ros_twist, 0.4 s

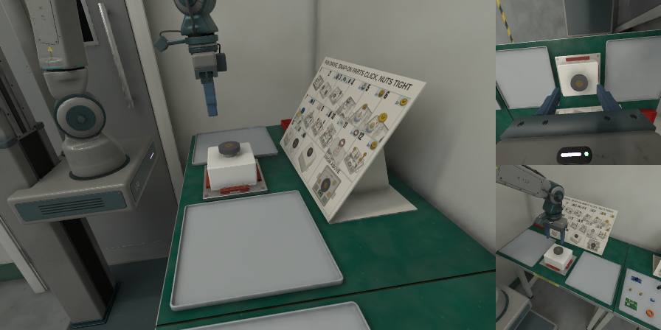R 417 -113 208, 0 0 -100, -1 100 0, 70. Base. Camera 447 -750 376, 6 88 -47, 99 -11 -9

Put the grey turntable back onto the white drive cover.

finished: true
